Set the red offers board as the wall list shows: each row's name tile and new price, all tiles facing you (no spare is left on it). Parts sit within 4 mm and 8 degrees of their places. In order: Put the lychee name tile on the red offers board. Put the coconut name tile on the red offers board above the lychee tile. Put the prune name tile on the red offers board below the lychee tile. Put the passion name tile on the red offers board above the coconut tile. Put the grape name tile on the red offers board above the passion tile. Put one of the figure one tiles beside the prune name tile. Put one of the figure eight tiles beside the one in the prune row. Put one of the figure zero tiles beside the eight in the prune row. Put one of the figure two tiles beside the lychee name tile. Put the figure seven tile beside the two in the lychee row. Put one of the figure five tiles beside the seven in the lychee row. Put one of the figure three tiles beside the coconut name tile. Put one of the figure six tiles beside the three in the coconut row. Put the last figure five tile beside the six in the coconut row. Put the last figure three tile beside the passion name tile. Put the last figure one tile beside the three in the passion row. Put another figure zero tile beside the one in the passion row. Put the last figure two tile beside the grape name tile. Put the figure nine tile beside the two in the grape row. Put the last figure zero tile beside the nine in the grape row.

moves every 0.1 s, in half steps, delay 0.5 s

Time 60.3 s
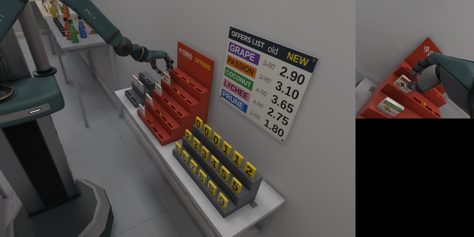C536 R489612499537592517581460543020t515529624i524564625m507565625e394512447

R451558501502496501500
R472544504
R488524505500498500500
hold
hold
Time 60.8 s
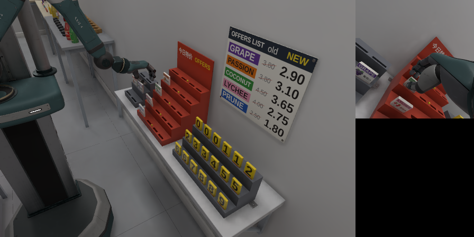C536 R467626496537591520578458546020t515529624i524564625m507565625e392511449

hold
hold
B495500500
B482500500
B466500500
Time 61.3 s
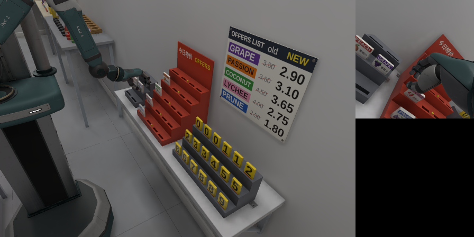C536 R462633497537591522578458547020t515529624i524564625m507565625e395515453

B455500500
B454500500
B461500500
B477500500
hold
hold
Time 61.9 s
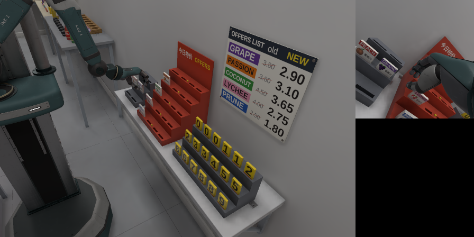C536 R459633503536591522578458547020t515529624i524564625m507565625e392515459

hold
hold
hold
hold
hold
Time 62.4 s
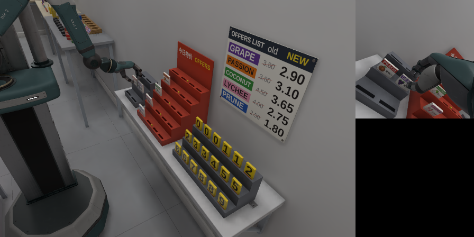C536 R450633517537591521578458547020t515529624i524564625m507565625e383515472

hold
R514506508
R529514514
R530526515
R520534509
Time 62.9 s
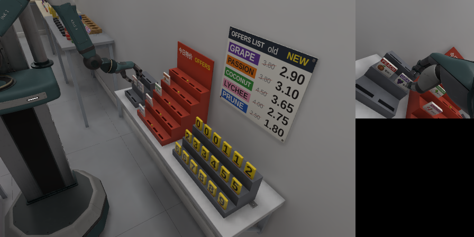C536 R450633516536591522578458547020t515529624i524564625m507565625e384515472

R509538505
R503536502
R500522500
hold
hold
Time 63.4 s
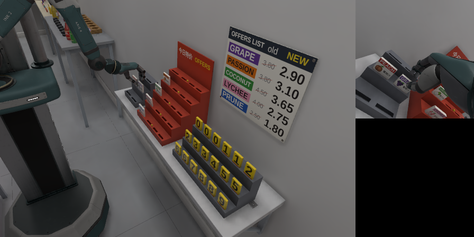C536 R455636519536591521578458547020t515529624i524564625m507565625e387519474

hold
R500500500t501505500i500495500m500495500
hold
Ri500495500m500495500
Rt500504500i500494500m500495500
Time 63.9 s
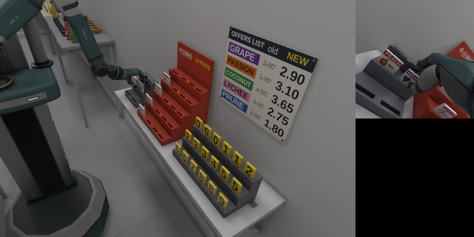C536 R456643519536591521578458547020t515529624i524564625m507565625e391525476

Rt500503500i500495500m500495500
Rt500503500i500494500m500495500
Rt500499500i500499500m500497500
R500500500t500504499i499498499m500499499
Rt501509497i499496498m499498498
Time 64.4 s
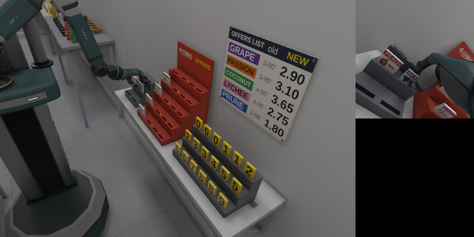C536 R456643519536591521578458547011t515534624i524559626m507560625e391525476

Rt501512497i499495498m499497498
R500498500
R498486499t501510497i499495498m500496498
R498474499
R495466497
R491462495i498494498
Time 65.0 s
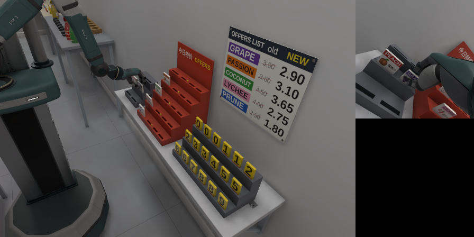C536 R456643519536591521578458547006t515535624i524556626m507556625e391524476

R490452494499498497500
R492440493499498495500
R507428488498500492500
R529422482496502491500
R544428477496504491500
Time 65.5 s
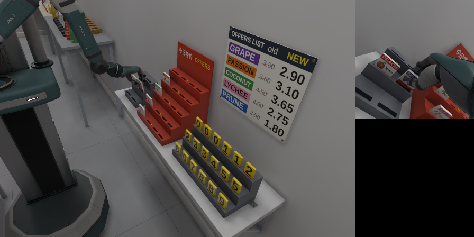C536 R455639519537591521578458547004t515536624i524555625m506556625e388521475

R549440475498506492500
R545462482497504494500
R537482489498504496500
R521492496
R506498497
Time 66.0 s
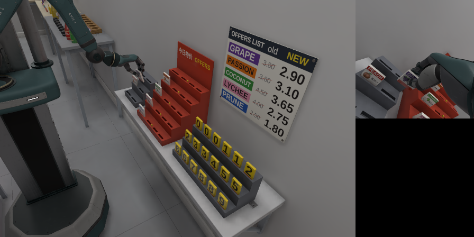C536 R457623516541589520575454548004t515536624i523555625m506556625e380511468

hold
hold
R500500500 B501500500
B510500500
B525500500
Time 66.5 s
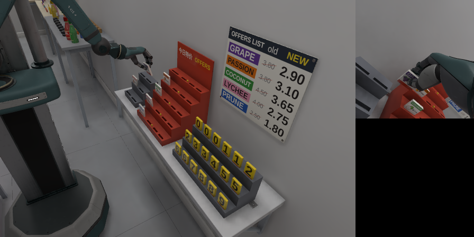C536 R467614513546587517575452546004t515536624i523555625m506556625e378509465

B538500500
B543500500
B538500500
B523500500
hold
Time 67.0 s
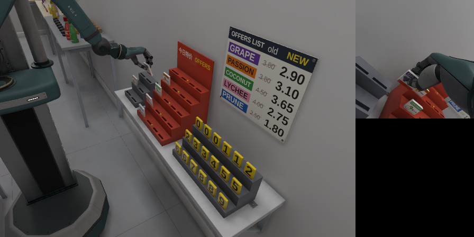C536 R467613512546587517575452546004t515536624i523555625m506556625e379509463

hold
hold
hold
hold
Rt500510496i500496498m500497499
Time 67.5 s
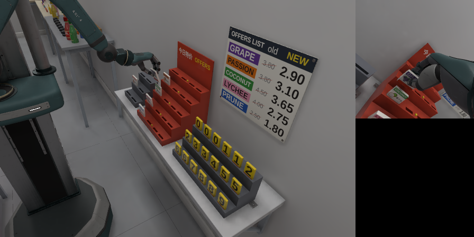C536 R477614495546587517575452546004t515536624i523555625m506556625e388509448

hold
hold
hold
hold
R506486501
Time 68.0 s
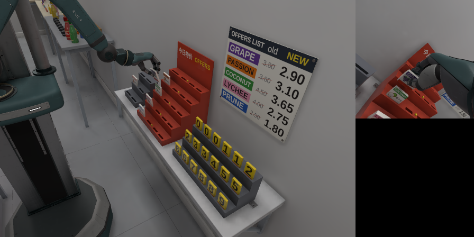C536 R477614496546587517575452546004t515536624i523555625m506556625e388509448

R515472502501500498500
R523452504502502497500
R534440506502502497500
R552436514502502497500
R569444521503502495500
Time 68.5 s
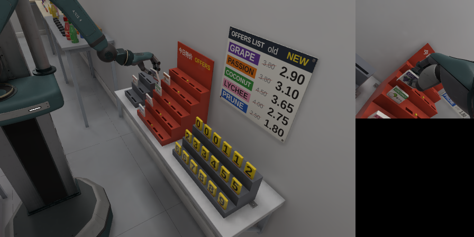C536 R477614496546587517575452546004t515536624i524555625m507556625e388509448

R573470529503502495500
R568500530503500495500
R545526522503500495500t502510497i499496499
R520540509
R503536502
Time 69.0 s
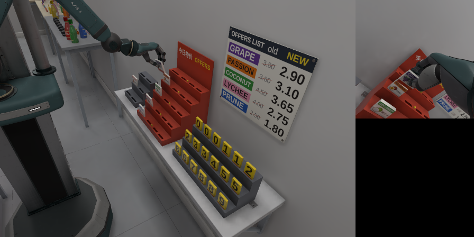C536 R485601498548586517574449544004t515536624i524555625m507556625e385506446

R498524499501500498500
R497516498
R495510497
R493506496
R491504495
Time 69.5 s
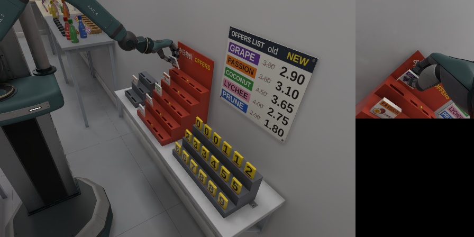C536 R499602504551584519573446543004t515536624i524555625m507556625e394514450

R491502495
R493502496501500503500
R497500501498500508500
R501498505493498512500
R504498509490498517500
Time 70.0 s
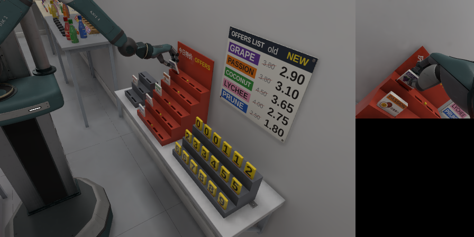C536 R498606504552583519572445542004t515536624i524555625m507556625e396515451

R506498510489498519500
R508500509488498521500
R510504506489500523500
R512506503495502516500
R512508500503504506500
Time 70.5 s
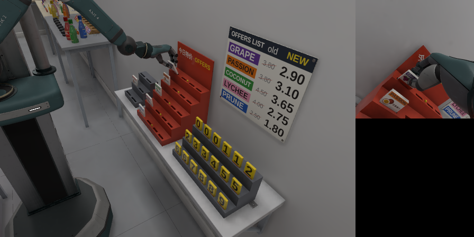C536 R497607503548586518575450544004t515536624i524555625m507556625e395514451

R508512498509506496500
R505512499513506489500
hold
R500502500503502495500
R500502500501500498500
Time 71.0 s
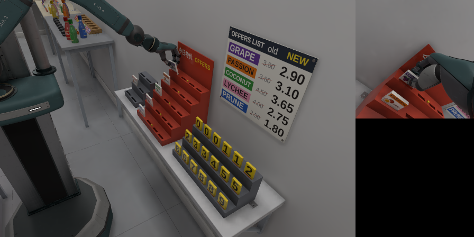C536 R499608505532594510582467548004t515536624i524555625m507556625e396516451

Rm499495498
Rt501507498i499497499m499496498
Rt500502500i500499500m500499500
R500500500t500499500i500501500m500501500
R498500499t500497500i500503500m501503500
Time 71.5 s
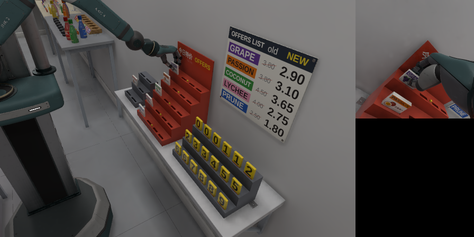C536 R500610505536592515582461542004t515537624i524555625m507557625e398517452

R497498498t500495500i500505500m500505500
R498484499t500492500i500509499m500507499
R498466499t500495501i500507500
R495454497i499504500m500503500
R485456494
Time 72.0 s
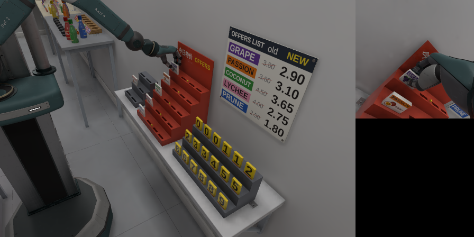C536 R500610505537592515582460542006t515536624i525556626m507557626e398517452

R457480494503498499500
R427514494503496499500
R410546499503494499500
R409564501503494499500
R418572506503494499500
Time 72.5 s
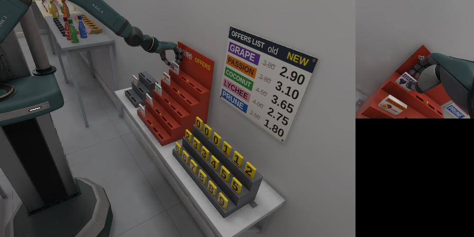C536 R500604505537592515582460542021t515529624i524565625m507565625e395514450

R429568507502494501500
R448558509502496501500
R469542510502496501500
R486524508
hold
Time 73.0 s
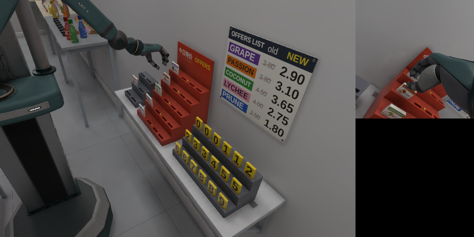C536 R482609504537591519580458544021t515529625i524565625m507565626e388509449

hold
hold
R500500500 B502500500
B507500500
B514500500
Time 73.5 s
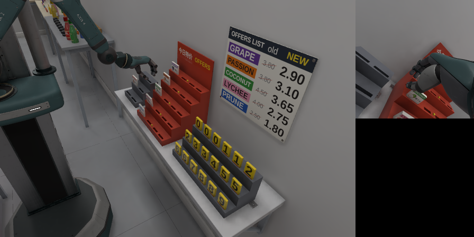C536 R470622505536591522578458546021t515529625i524565625m507565626e390512453

B522500500
B529500500
B536500500
B543500500
B550500500
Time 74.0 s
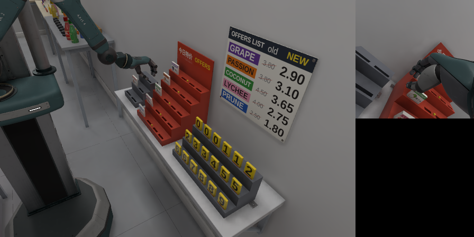C536 R471622505536591521578458546021t515529625i524565625m507565626e391512452

B555500500
B560500500
B564500500
B568500500
B570500500
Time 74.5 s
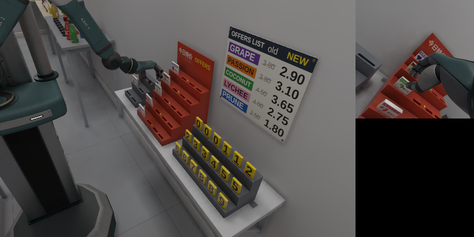C536 R479622491536591521578458546021t515529625i524565625m507565626e399512439

B573500500
B574500500
B575500501
B574500501
B573500500
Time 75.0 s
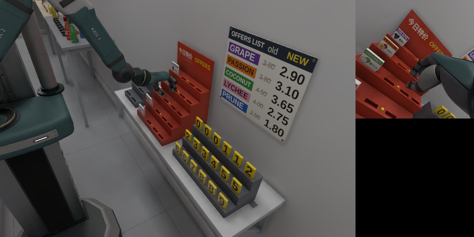C536 R496622463536591522578458546021t515529625i524565625m507565626e416512411

B571500500
B569500500
B565500500
B561500500
B556500500
